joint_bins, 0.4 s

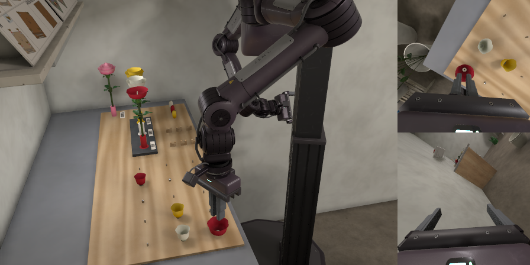R joints 37 14 -142 82 -79 14 -167, -102 -290 884, -82 -55 -18, -21 57 -79, 110. L joints 83 124 -120 107 -54 -6 -58, 135 563 961, 0 0 -100, 80 -60 0, 10. Torso joints 902. Base. Camera 13 1258 1552, 20 -86 -46, -98 -21 -4

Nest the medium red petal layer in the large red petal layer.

128 128 128 128 128 128 128 255 128 128 128 129 128 128 129 24 128 128 128 128
